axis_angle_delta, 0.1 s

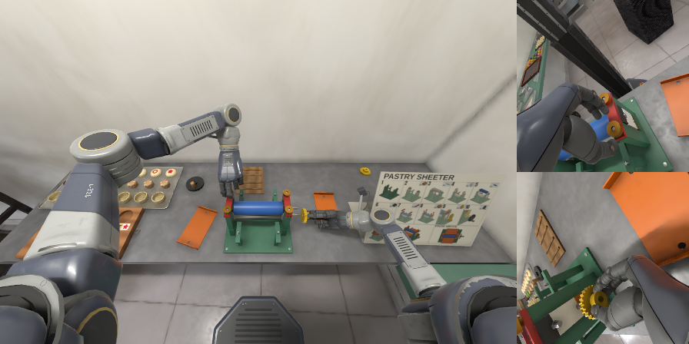R 435 -198 913, 0 100 0, 50 0 -87, 15, tips 15 31 124, 25 59 125, 5 61 126, -10 43 56, -22 42 51. L 471 102 1047, 0 0 -100, 100 6 0, 40, tips 15 -19 125, 24 -75 126, 6 -75 125, -10 -40 66, -21 -39 59. Base. Head 0 48. Camera 113 -1 1529, 67 0 -75, 0 -100 0

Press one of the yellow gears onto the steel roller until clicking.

right position: 0.2 0.3 0.2; rotation: -0.87 0.03 0.50 1.2; gripper: 0.0; thumb: 0.5 3.3 -1.4; index: -0.4 -1.7 -0.8; middle: 0.0 -1.9 -1.0; ring: 0.0 0.0 0.0; little: 0.0 0.0 0.0
left position: 0.0 0.0 0.0; gripper: 4.0; thumb: 0.0 0.0 0.0; index: 0.0 0.0 0.0; middle: 0.0 0.0 0.0; ring: 0.0 0.0 -0.1; little: 0.0 0.0 -0.1
base: 0.0 0.0 0.0
